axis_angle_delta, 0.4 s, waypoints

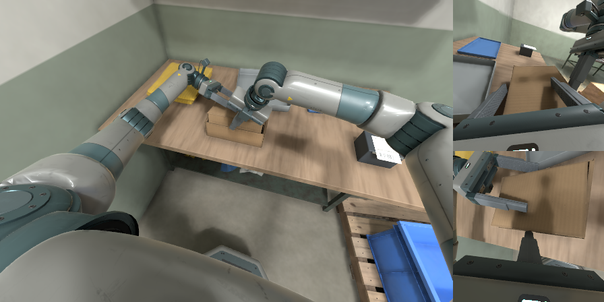R 582 169 108, 17 41 -90, 0 -91 -42, 0. L 714 189 105, -8 -95 -31, -92 -5 40, 120. Base. Camera 126 28 582, 56 21 -80, 35 -94 0

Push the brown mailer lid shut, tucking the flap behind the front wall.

right position: -1.7 -4.4 3.6; rotation: 0.94 0.11 -0.32 2.1; gripper: 4.2
left position: -0.4 0.0 -0.8; rotation: 0.10 -0.99 0.05 8.5; gripper: 12.0
base: 0.0 0.0 0.0
